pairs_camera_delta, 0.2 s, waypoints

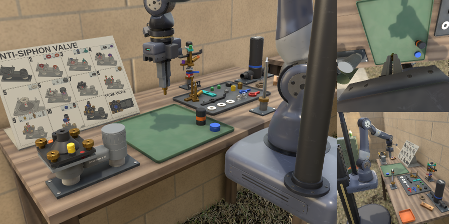R -11 -84 938, 5 92 38, 67 -32 68, 6. Base. Camera 443, -4 -93 -37

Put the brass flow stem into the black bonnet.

position x=-39 y=+9 z=-39 rotation rx=-0.3 ry=-0.1 rz=+0.2 grip=-6 | base forward=+0 left=+0 turn_left=+0.0
